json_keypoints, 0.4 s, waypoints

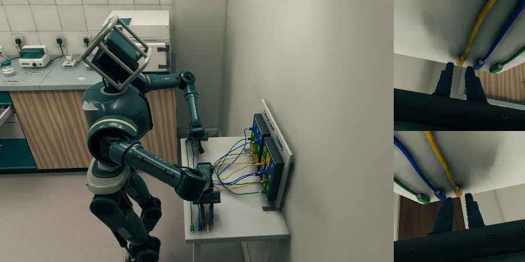R 381 -295 30, 1 -70 -71, 100 2 0, 21. L 379 275 29, 5 71 -71, -100 5 -1, 21. Base. Camera 272 -1084 1016, 6 82 -56, 100 -7 1
{"right": {"points": [379.9, -210.7, 115.5, 360.7, -295.5, 30.3, 401.9, -294.8, 30.3]}, "left": {"points": [373.7, 190.0, 114.2, 358.9, 275.8, 29.0, 400.0, 273.5, 29.6]}, "base": [0.0, 0.0, 0.000]}

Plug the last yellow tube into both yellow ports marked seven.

{"right": {"points": [379.2, -210.8, 99.8, 360.9, -295.7, 14.4, 402.1, -294.7, 14.5]}, "left": {"points": [373.7, 189.8, 99.1, 358.9, 275.5, 13.9, 400.0, 273.2, 14.5]}, "base": [-0.2, 0.0, 0.000]}
